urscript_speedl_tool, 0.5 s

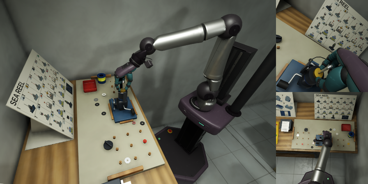R -34 456 563, 1 100 -7, -96 -1 -28, 8, tips 14 31 123, 16 64 125, 7 44 68, -10 40 60, -21 39 55. Base. Camera 1484, 6 64 77, 100 -9 0

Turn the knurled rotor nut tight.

speedl(in_tool([0.001, -0.004, -0.001, -0.09, -0.02, 1.27]), a=5)
rq_move(255)
set_thumb([-0.001, -0.006, 0.002])
set_index([-0.001, 0.006, 0.002])
set_middle([0.000, 0.001, -0.008])
set_ring([0.000, 0.002, -0.004])
set_little([-0.001, 0.002, -0.004])
set_base([0.000, 0.000, 0.000])
